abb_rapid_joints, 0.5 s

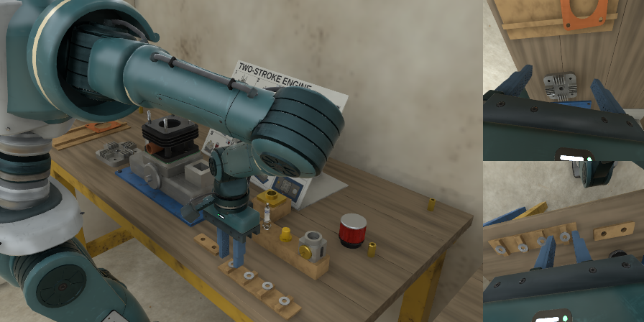R joints 72 78 -123 134 48 -59 -112, 225 -298 42, 0 1 -100, -2 100 1, 31. L joints 71 89 -91 110 -93 70 -87, 338 437 134, -2 -7 -100, 95 -30 1, 106. Torso joints 434. Base. Camera -235 -821 619, 61 65 -46, 73 -68 0
T_ROB_R: MoveAbsJ [71.9,78.1,-122.8,134.1,47.8,-59.2,-111.8], vmax, fine, tool0;
T_ROB_R: g_MoveTo 30.7;
T_ROB_L: MoveAbsJ [70.6,89.5,-91.0,109.9,-92.8,70.3,-87.1], vmax, fine, tool0;
T_ROB_L: g_MoveTo 105.9;
Set_torso [434.4];
Set_base [0.0,0.0,0.0];

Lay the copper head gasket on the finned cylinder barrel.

T_ROB_L: MoveAbsJ [71.2,80.0,-101.6,83.1,-89.0,59.3,-84.8], vmax, fine, tool0;
